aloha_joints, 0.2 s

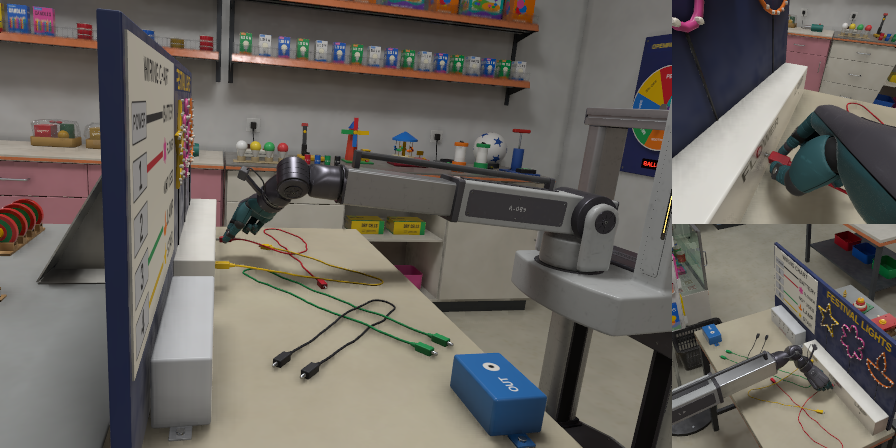R joints 4 95 232 -41 -67 108, 874 -163 53, 56 -3 -83, -6 -100 0, 0, tips 17 39 122, 15 64 122, 7 32 73, -8 30 66, -17 31 58. Torso joints 470. Base. Camera 994 972 363, -31 -92 -23, -95 30 7
[0.064, 1.657, 0.232, -0.710, -1.170, 1.886, 0.00, 0.017, 0.039, 0.122, 0.015, 0.064, 0.122, 0.007, 0.032, 0.073, -0.008, 0.030, 0.066, -0.017, 0.031, 0.058, 0.470, 0.000, 0.000, 0.000]

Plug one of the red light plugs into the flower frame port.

[0.067, 1.654, 0.228, -0.708, -1.144, 1.885, 0.00, 0.019, 0.058, 0.113, 0.018, 0.044, 0.116, 0.007, 0.032, 0.072, -0.008, 0.030, 0.064, -0.016, 0.031, 0.058, 0.470, 0.000, 0.000, 0.000]
